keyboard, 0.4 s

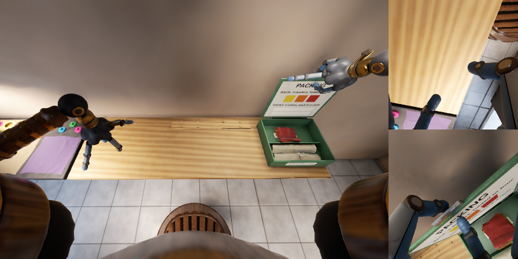R 617 486 628, 0 74 67, 0 67 -74, 28, tips 0 -25 178, 144 0 160, 0 23 177, -144 0 160. L -414 665 355, 0 100 0, 87 0 -50, 79, tips 0 50 179, 146 0 157, 0 -49 179, -146 0 157. Base. Head 0 56. Camera 872, 0 83 56, 100 0 0

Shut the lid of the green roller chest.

R> a1 r2 s22 x7 thumb 0 1 -1 index -8 0 6 middle 0 -1 -1 ring 8 0 6
